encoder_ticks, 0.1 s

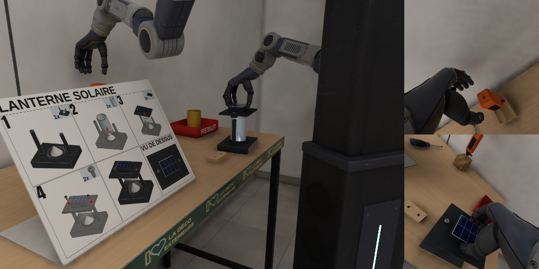R joints -2 16 -6 85 26 -74 -41, 492 -68 150, -3 1 -100, 66 75 -1, 44, tips 16 15 124, 21 74 125, 4 74 125, -11 74 122, -28 70 110. L joints 10 51 9 58 -19 -73 19, 664 392 273, 0 0 -100, -79 -61 0, 66, tips 15 -6 125, 21 -87 125, 4 -88 125, -12 -88 122, -27 -90 109. Torso joints 806. Base. Camera -513 434 352, 91 -33 -26, -34 -94 0
2020,2228,1980,3019,2344,1210,1586,44,16,15,124,21,74,125,4,74,125,-11,74,122,-28,70,110,2162,2625,2152,2706,1828,1217,2266,66,15,-6,125,21,-87,125,4,-88,125,-12,-88,122,-27,-90,109,806,0,0,2048

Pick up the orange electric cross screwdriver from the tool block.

2020,2228,1980,3021,2344,1208,1586,29,17,48,115,20,55,120,4,63,122,-11,70,121,-28,70,110,2165,2613,2152,2691,1826,1247,2273,66,15,-7,124,21,-87,125,4,-87,125,-12,-88,122,-27,-90,109,806,0,0,2048
